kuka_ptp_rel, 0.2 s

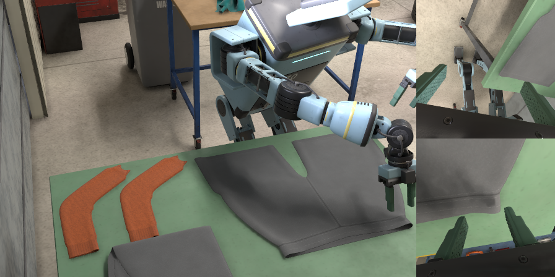R joints 126 9 -103 49 83 -71 56, 740 -127 63, 36 -9 -93, 24 97 -1, 55. L joints 107 60 -63 118 108 -92 58, 423 221 117, -14 -36 -92, 0 -93 36, 110. Torso joints 349. Base. Camera 1395 -1161 1091, -69 42 -59, 52 85 0

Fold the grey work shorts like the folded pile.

L: PTP_REL {A1 5.74, A2 -6.89, A3 -6.35, A4 1.15, A5 -2.06, A6 0.69, A7 4.84}
